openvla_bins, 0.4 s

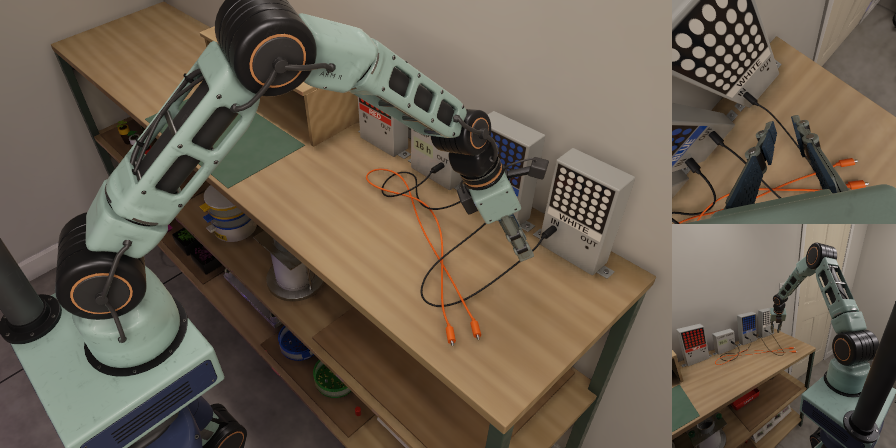R 322 32 1054, 50 60 63, 8 69 -72, 30. Base. Camera 876, -8 -72 -69

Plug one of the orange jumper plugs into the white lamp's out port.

110 142 118 132 168 167 55 128 128 128
